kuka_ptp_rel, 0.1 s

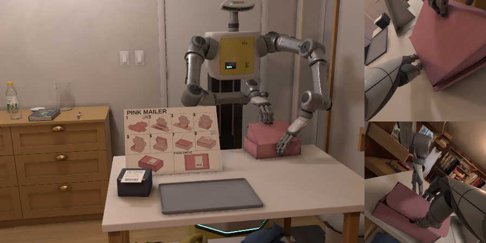R joints 49 27 -89 120 -10 -100 100, 531 6 138, 36 0 -93, 93 0 36, 57, tips 12 13 134, 25 86 135, 7 87 135, -11 86 131. L joints 88 25 -140 55 -5 38 90, 696 95 52, -1 29 -96, -4 96 29, 40, tips 30 -104 101, 29 -155 105, 5 -166 110, -19 -156 105. Torso joints 805. Base. Camera 2258 -827 633, -94 21 -25, 23 97 -2

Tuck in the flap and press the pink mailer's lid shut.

R: PTP_REL {A1 -0.04, A2 -0.08, A3 0.14, A4 -1.42, A5 0.03, A6 1.34, A7 0.09}
R: GRIP(54.7)
R: SET_thumb({thumb_x -0.2, thumb_y -1.4, thumb_z 0.1})
L: GRIP(38.6)
